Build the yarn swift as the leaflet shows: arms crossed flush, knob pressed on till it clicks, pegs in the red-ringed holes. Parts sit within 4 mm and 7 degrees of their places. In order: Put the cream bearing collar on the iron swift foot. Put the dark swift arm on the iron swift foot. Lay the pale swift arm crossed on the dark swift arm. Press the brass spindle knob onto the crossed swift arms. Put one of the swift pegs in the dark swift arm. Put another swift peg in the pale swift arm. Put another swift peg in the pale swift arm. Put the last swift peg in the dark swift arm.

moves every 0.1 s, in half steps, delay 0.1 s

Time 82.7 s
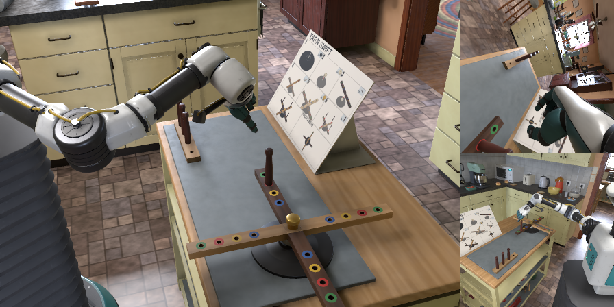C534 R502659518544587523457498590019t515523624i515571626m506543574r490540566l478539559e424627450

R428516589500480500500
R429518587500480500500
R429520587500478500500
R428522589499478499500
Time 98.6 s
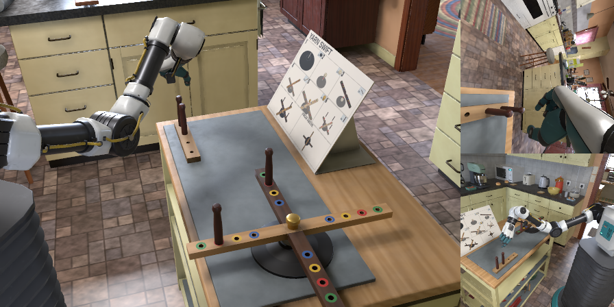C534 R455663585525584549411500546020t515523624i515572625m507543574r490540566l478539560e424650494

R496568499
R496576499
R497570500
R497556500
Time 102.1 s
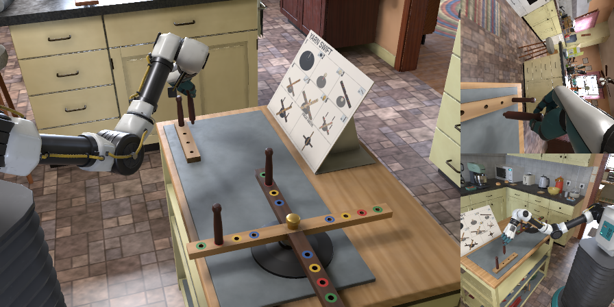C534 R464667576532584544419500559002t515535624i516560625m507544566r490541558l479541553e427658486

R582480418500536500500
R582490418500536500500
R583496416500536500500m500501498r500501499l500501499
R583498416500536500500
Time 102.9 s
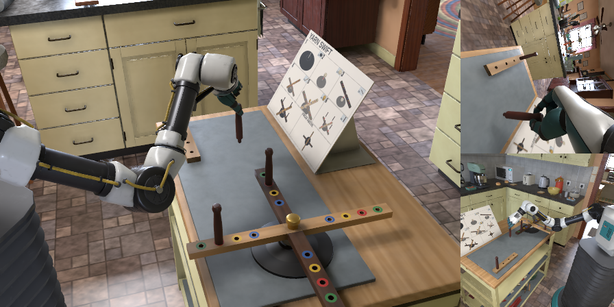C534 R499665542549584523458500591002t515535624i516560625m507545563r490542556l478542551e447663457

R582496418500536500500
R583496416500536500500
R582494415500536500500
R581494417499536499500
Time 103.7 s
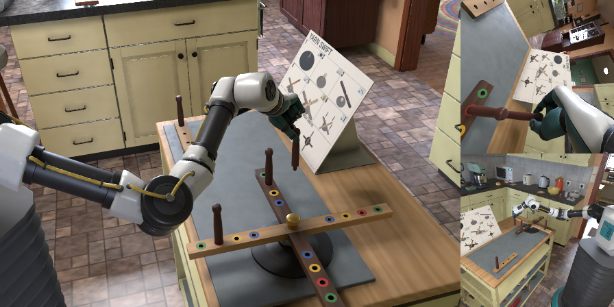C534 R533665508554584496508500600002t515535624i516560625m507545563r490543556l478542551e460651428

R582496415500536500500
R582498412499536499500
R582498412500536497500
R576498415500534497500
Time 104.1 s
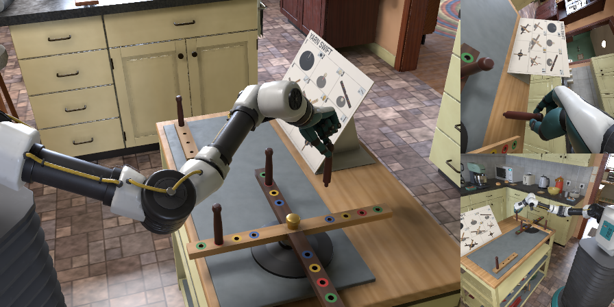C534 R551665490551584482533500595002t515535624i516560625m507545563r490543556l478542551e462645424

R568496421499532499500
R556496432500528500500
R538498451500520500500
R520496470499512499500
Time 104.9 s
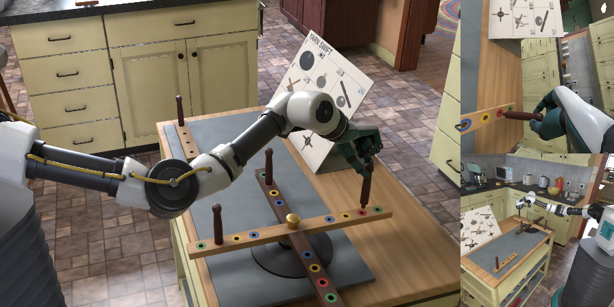C534 R566666472545584470555500584002t515535624i516560625m507545563r490543556l478542551e464642429

Rl501499502
hold
hold
Rl501499501
hold
Rl501499501
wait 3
R494504497503500497500
R493512496506500497500
R493520496
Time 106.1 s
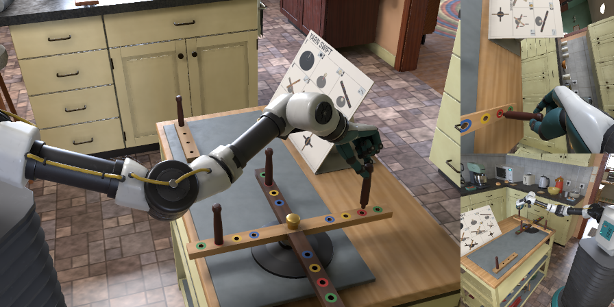C534 R566667472546584471555499584002t515535624i516560625m507545563r490543556l479540553e463642428

R494522497
R496526502
R496524502
R494514503
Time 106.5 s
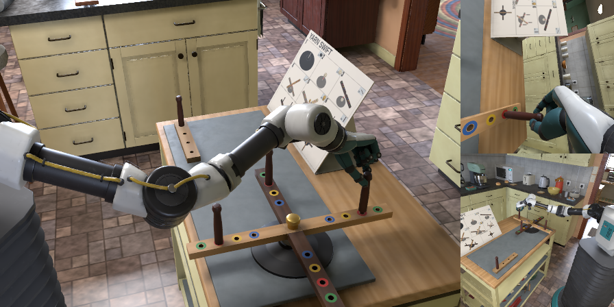C534 R566672472546584472555498584002t515535624i516560625m507545563r490543556l479540553e463644426

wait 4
Rt501507498i501493498l500499500
Rt499500500i500499500l500500501
Rt500498500i500502500l500501500
Rt500496500i500504500l500501500
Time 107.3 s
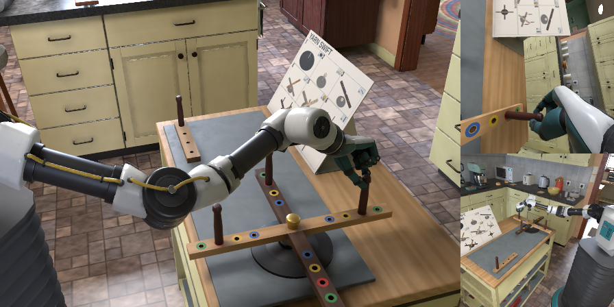C534 R566674472546584472555498584003t515534624i516560625m507545563r490543556l478540553e462645426

Rt501490500i500509500m500500502r500499502l501500501
Rt500490500i499510500m500497504r501497503l501498503
Ri500506500m499499508r500498506l501499503
Ri500502500m499499507r500499504
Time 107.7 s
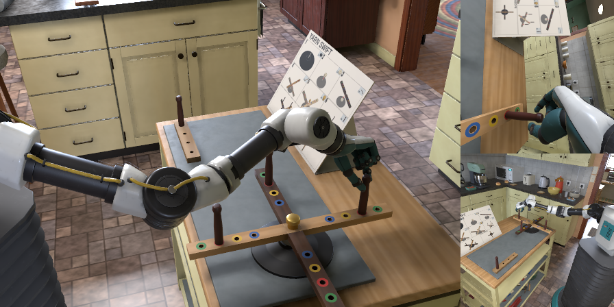C534 R566674472546584472555498584015t515526624i515569625m507544564r490541558l478540554e462645426

R493488499m500500506l500500502
R490474502m500500504r500501504
R485460505l500500502
R479452511500498500500m500501502
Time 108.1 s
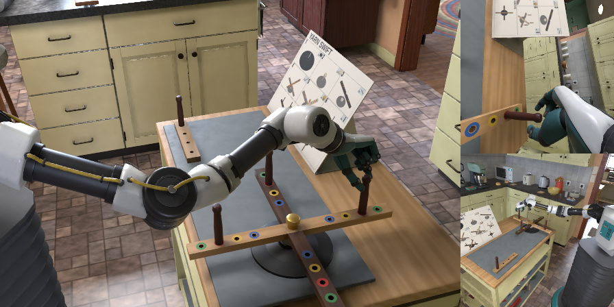C534 R566672473547584472555498584019t515523624i515571625m506543572r490540562l478539557e463644426

R465448525500494500500r500500502l501500502
R449446546500486500500
R433456563500482500500r500499501
R422470575500478500500
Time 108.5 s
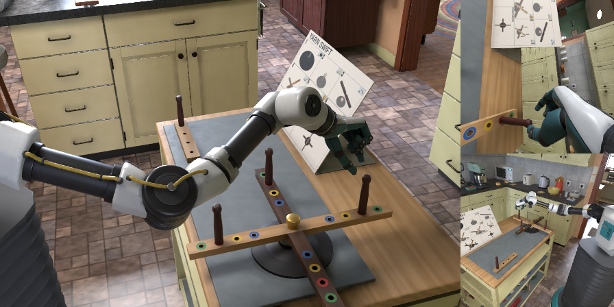C534 R560663478548584474551498586020t515523624i515571625m506544574r490541566l479539559e463642423

R417486584499476501500
R417496586499474501500
R418502588500474500500
R419506586500474500500
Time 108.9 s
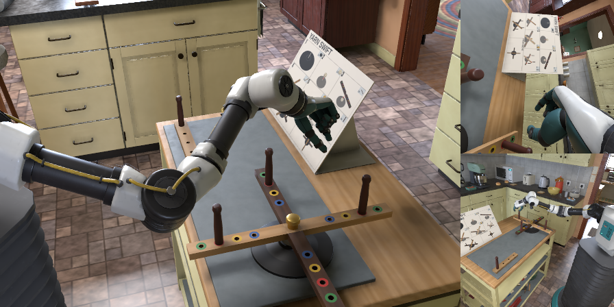C534 R544659495551584481536498593020t515523624i515571625m506544574r490540566l479539559e462646425

R419508586500474500500
R418508585500474500500
R418508585500474500500
R418510585500474500500
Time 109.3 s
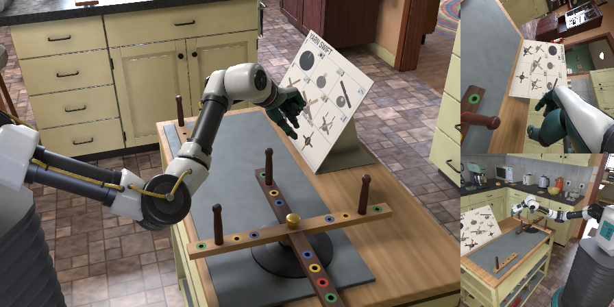C534 R529662513554584491519499598020t515523624i515571625m506544574r490540566l479539559e457655436

R418510585500474500500
R418508585500474500500
R418508585500474500500
R418510585499474501500
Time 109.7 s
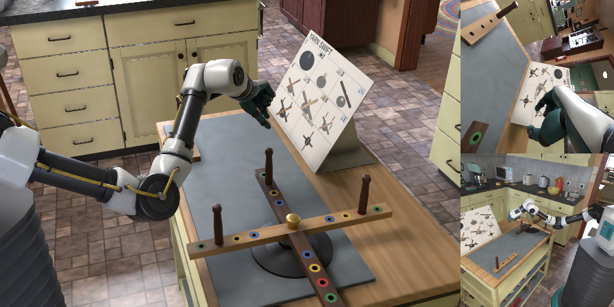C534 R513664531555584501501499600020t515523624i515571625m506544574r490540566l479539559e449663451

R418510585499474501500
R418508585500474500500
R418508582500476500500
R418508582500476500500
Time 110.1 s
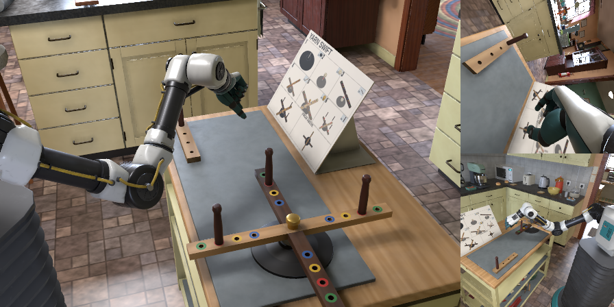C534 R497667549553584510483500598020t515523624i515571625m506544574r490540566l479539559e438667467

R418508585500474500500
R418508585500474500500
R419510583500474500500
R418510585501474499500
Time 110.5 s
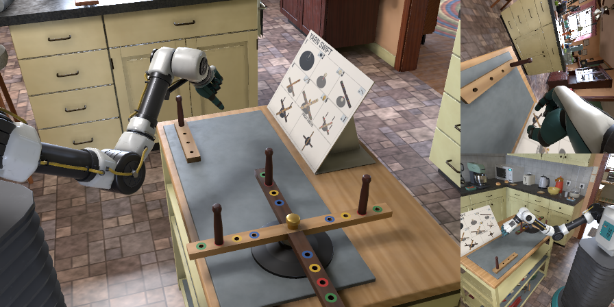C534 R481669566551584519466500594020t515523624i515571625m506544574r490540566l479539559e426666480

R419508583501476499500
R418508582500476500500
R421508579500476500500
R426506573500476500500
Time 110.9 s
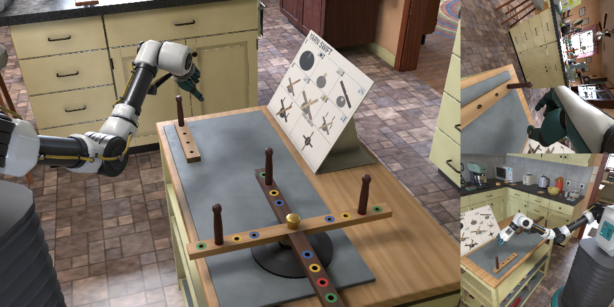C534 R465672584547584527450500587020t515523624i515571625m506544574r490540566l479539559e416661491

R438504560500480500500
R453502544501486501500
R470500527503492500500
hold
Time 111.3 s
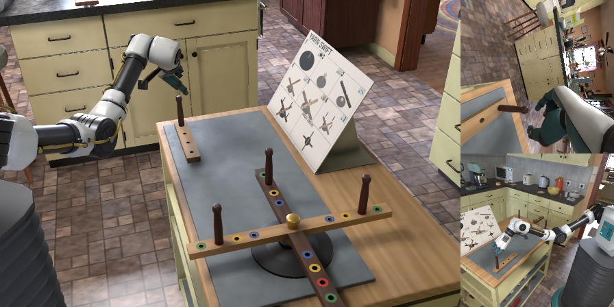C534 R452674597543584533439501579020t515523624i515571625m506544574r490540566l479539559e410653499

R494496500
R497496497500500500500
hold
R499498499
R499508499
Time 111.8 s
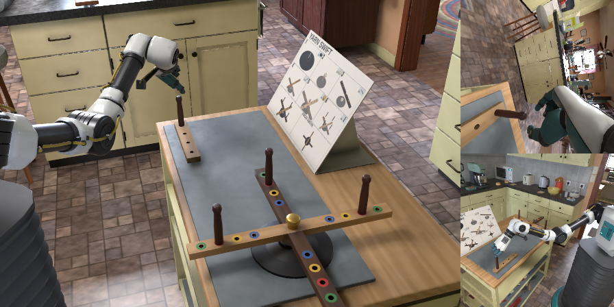C534 R451674599543584534437500578020t515523624i515571625m506544574r490540566l479539559e409653499

R499520499
R496536499
R496542499
R496538499
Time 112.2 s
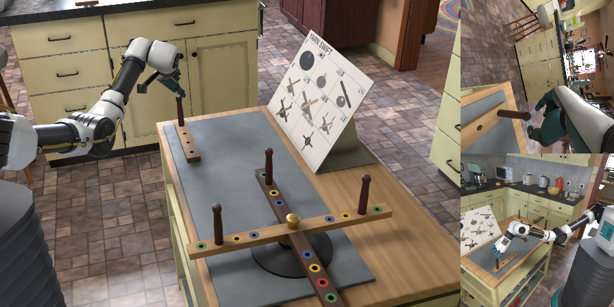C534 R451678599543584534437500578020t515523624i515571625m506544574r490540566l479539559e409654499

R497528497
R497516497
hold
hold
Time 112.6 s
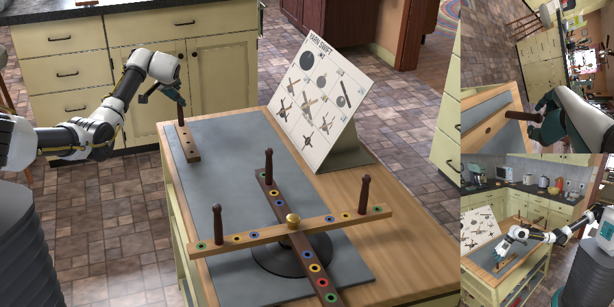C534 R451685599543584534437500578020t515523624i515571625m506544574r490540566l479539559e409656497

hold
Rt500504500i500496500
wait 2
Rt500503500i500496500
hold
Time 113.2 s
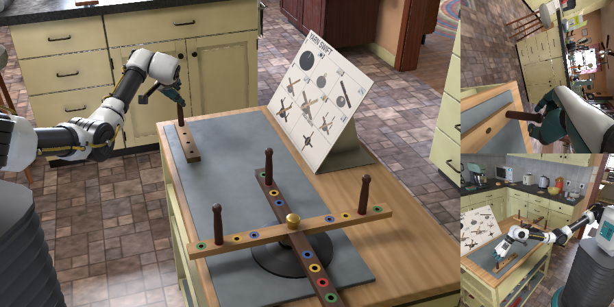C534 R451685599543584534437500578014t515526624i516567625m506544574r490540566l479539559e409656497

Rt500502500i500496500
Rt500503500i500496500
Ri500496500
Rt500503500i500496500
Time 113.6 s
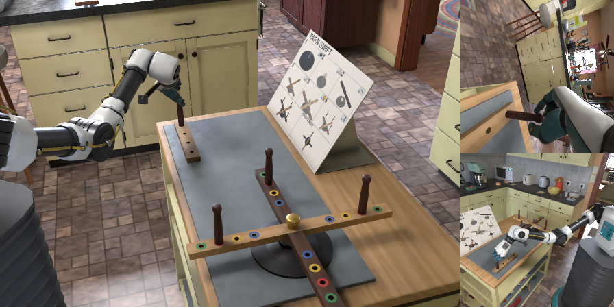C534 R451685599543584534437500578010t515528624i516563625m506544574r490540566l479539559e409656497

Rt500503500i500496500
Ri501496500
Rt500503500i501495500
Ri500496499
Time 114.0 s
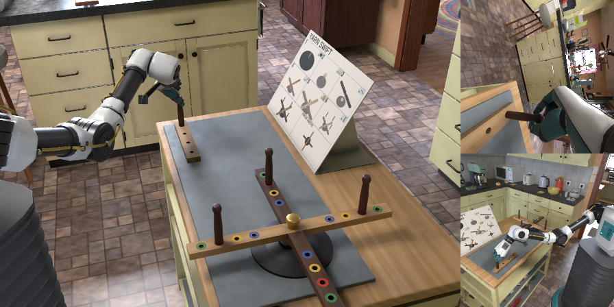C534 R451685599543584534437500578005t515531624i516559626m506544574r490540566l479539559e409656497

Rt501509497i501490496m500500497r500500498l500500498
Rt501516495i502485494r500500497
Ri503485494m500500497l501500497
R499488499t501517495i503485494m500500497r500500497
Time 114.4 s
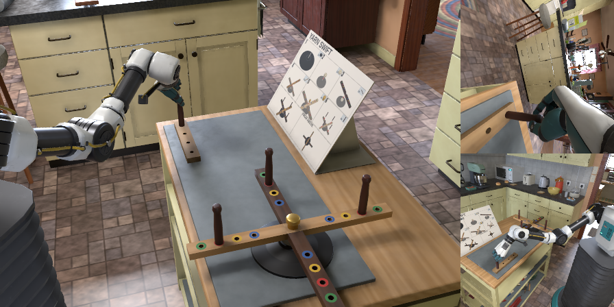C534 R451685599543584534437500578003t515532624i516557625m506544572r490540564l479539558e409656497

R499476499m500500497r500500497l501501498
R499462499m500500497l501500498
R497456497i502484494m500500497r500500497l500500498
R498444493
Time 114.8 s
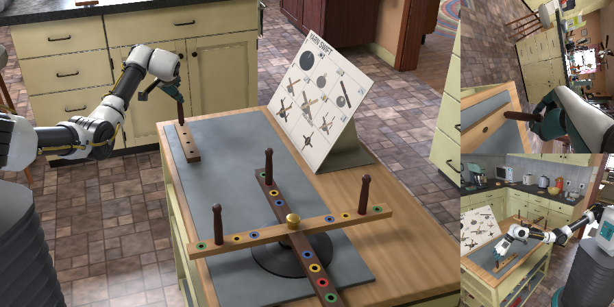C534 R451682599543584534437500578003t516533624i517558625m507544569r490540561l479540555e409655498

R502428486t502516495m500500497r500501497l500500498
R506414479
R510404471m500500497r500501498l500501498
R512400464
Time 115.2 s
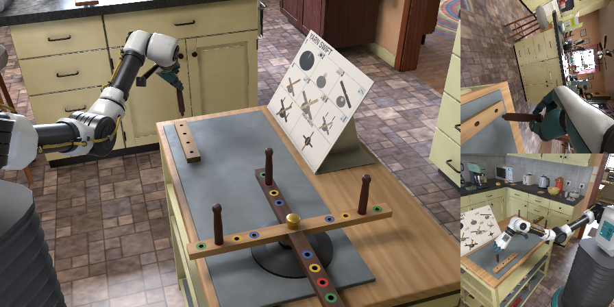C534 R452669597543584534437500578003t515533624i516558625m507544565r490541558l479540553e410653499

R511398461500502500500
R510404463t503515495m500501499r500501499l500501499
R509416464
R506430470
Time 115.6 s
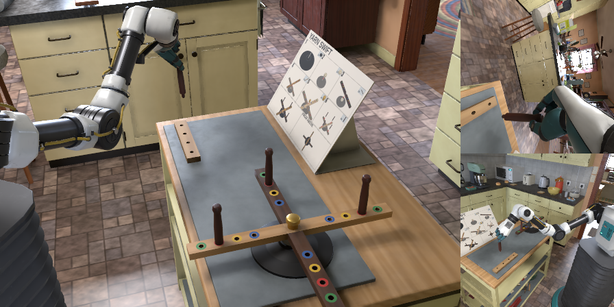C534 R454650590543584534438500579003t515533624i516558625m507544564r490541557l478541552e414648500

R502448477r499501499l500501500
R501466487
R498484493
hold
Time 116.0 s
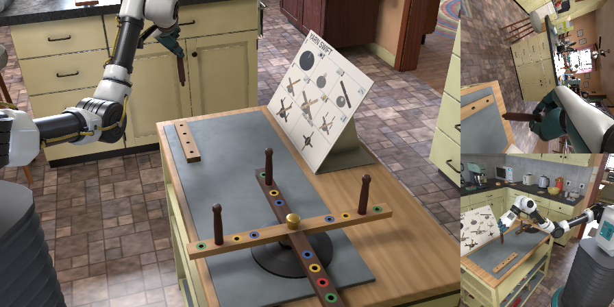C534 R456639585543584534438500579003t515533624i516558625m507545563r490542556l478542551e417645500

hold
R499496499
hold
B499498494
B498496484
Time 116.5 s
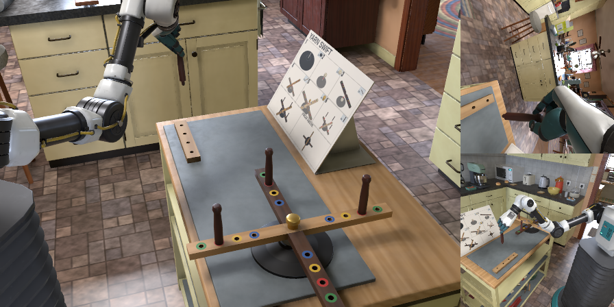C534 R456639585543584534438500579003t515533624i516558625m507545563r490542556l478542551e417645500

B496493473
B494490463
B492487453
B491485444
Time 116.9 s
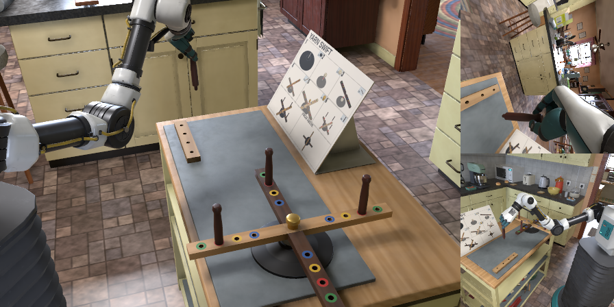C534 R469639573545584530444500583003t515533624i516558625m507545563r490542556l478542551e424645492

B490484437
B488482431
B487481427
B487480423
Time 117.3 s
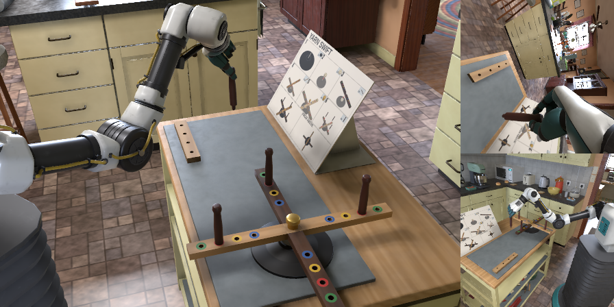C534 R496639540550584522461500592003t515533624i516558625m507545563r490542556l478542551e437645468

B487480421
Rt503516495r500501500 B487480422
B487480423
B488481428
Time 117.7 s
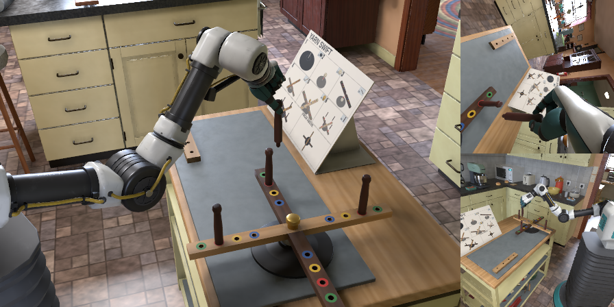C534 R521639492554584509484500599003t516533624i516558625m507545563r490543556l478542551e446645436

B489483433
B490485440
B491486447
R496496504 B493488456
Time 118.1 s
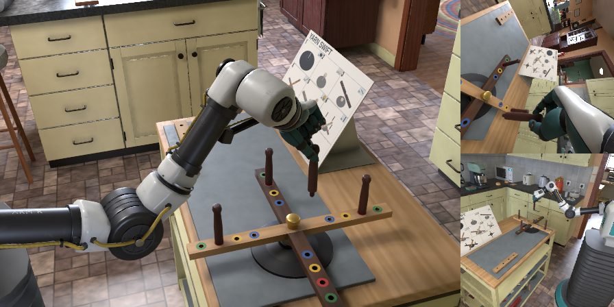C534 R533639446555584498504500600003t516533624i516558625m507545563r490543556l478542551e448645407

B495491466
B496494476
R497496503499502499500 B498497487
hold
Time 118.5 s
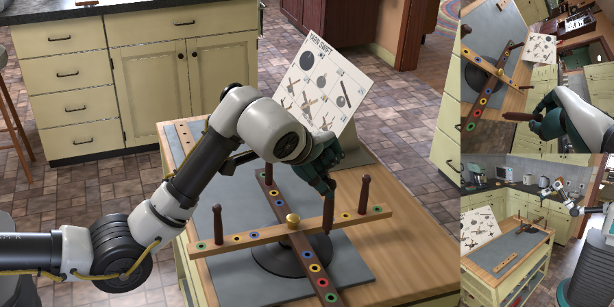C534 R535639421554584492515500599003t516533624i516558625m507545563r490543556l478542551e447644392

hold
R497498500500500500500
hold
hold
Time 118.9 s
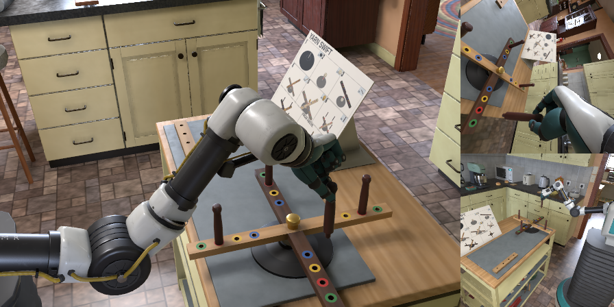C534 R535639420554583491516500599003t516533624i516558625m507545563r490543556l478542551e447645391

hold
hold
hold
Rt503516495l501499501
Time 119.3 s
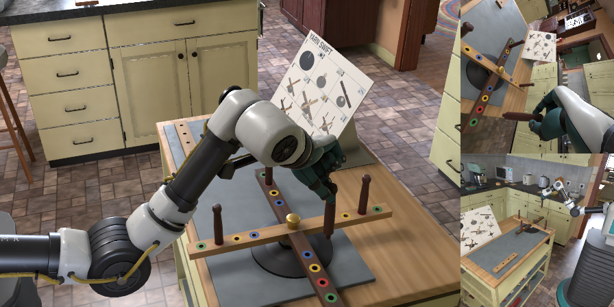C534 R535639419554584491516500599003t516533624i516558625m507545563r490543556l478542551e447645391

R497496500
hold
Ri502484494l501499501
hold
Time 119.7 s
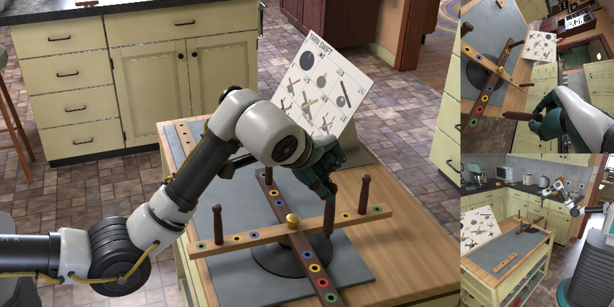C534 R535639419554583491516500599003t517533624i516558625m507545563r490543556l478541552e447645391

Rl501499501
hold
hold
hold
R497514503
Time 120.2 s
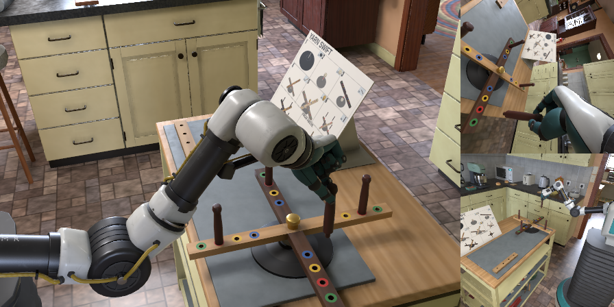C534 R535639419554584491516500599003t517534624i516558625m507545563r490543556l479540552e447645391

R497532503
R497552503
R497560503
R496566504
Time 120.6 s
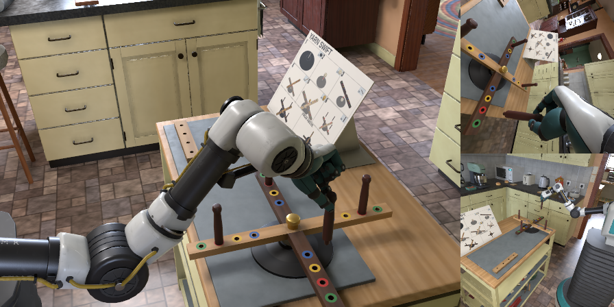C534 R535645420554584491516500599003t517534624i516558625m507545563r490543556l479540552e445649390

R496564504497500500500
R497564506
R499562504
R497554503
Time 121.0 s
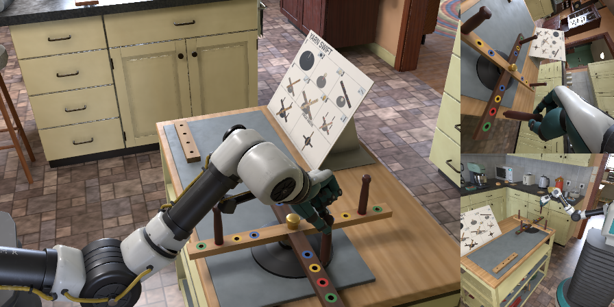C534 R535659420554584490516501599003t517534624i516558625m507545563r490543556l479540552e441656390

R496540502
R496530502
R499526501
R500526503
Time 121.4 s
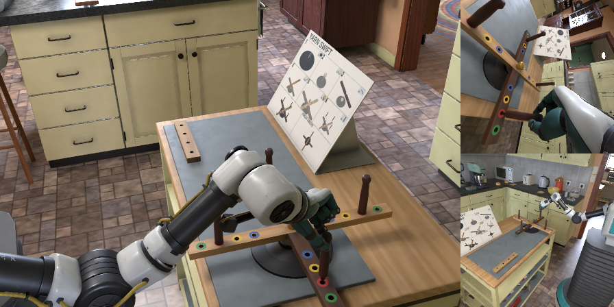C534 R535668421554584490516501599003t517534624i516558625m507545563r490543556l479540552e438661389

R501524501
R499514501
hold
hold
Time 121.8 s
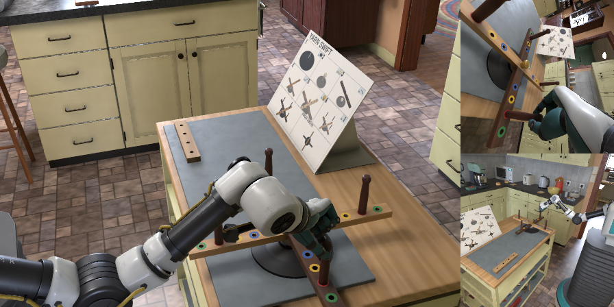C534 R536674421554584490516501599003t517534624i516558625m507545563r490543556l479540552e437662388

hold
Rt501512497i502488496l500499501
Rt501504499i501496499
Rt500499500i500501500l500501500
Rt500497500i499503500l500501500
Rt500495500i499505500
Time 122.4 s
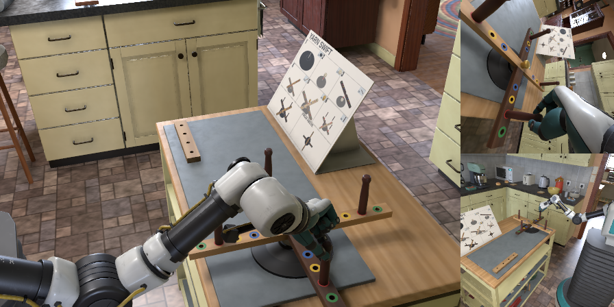C534 R536673421554584490516501599005t517533624i516559626m507545563r490543556l478539553e437662389

Rt499483500i499518499m500498503r500498503l500500502
Rt499478500i500524499m500499504r500499503l500500503
Rt499483500i500519500m500499508r500498506l501499503
Rt499491500m500499507r500499503l501500502
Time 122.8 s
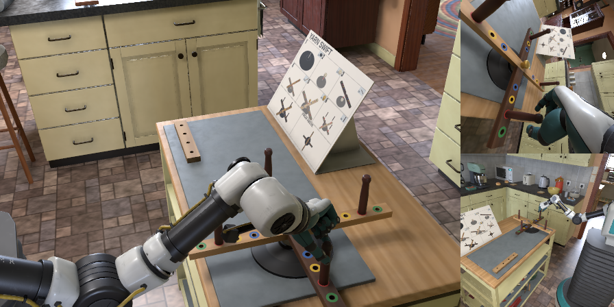C534 R536674421554584490516501599026t516518625i515575625m507544565r490542559l478540554e437662389

Ri500502500m500500506r500500502l501500502
Rr500500502
Rm500501502l500500502
R497494500r500500502
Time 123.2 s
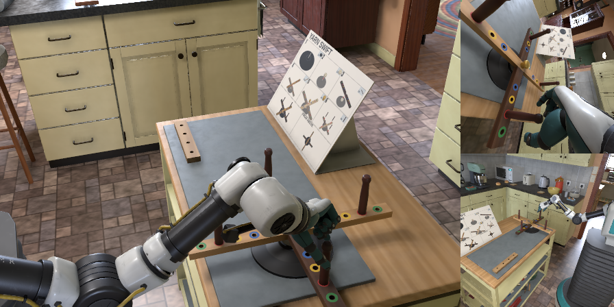C534 R536673421554584490516501599039t515509625i515584625m507544573r490541563l478540557e437662389

R493482502r500500502l500500502
R487466502
R477452501
R465444497r500499501l501499501
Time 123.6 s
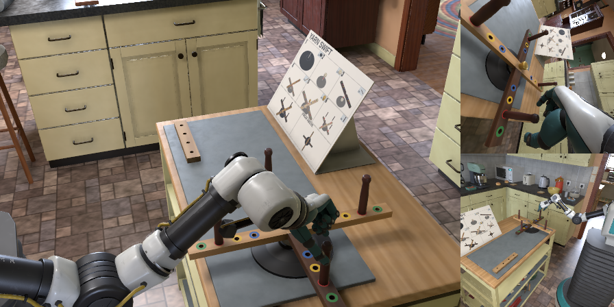C534 R535670421554584490516501599040t515509625i515584625m507544574r490541565l478540559e438662389

R440442485500500503500
R416444473r500499501
R403452464500500503500
R404464465500500503500
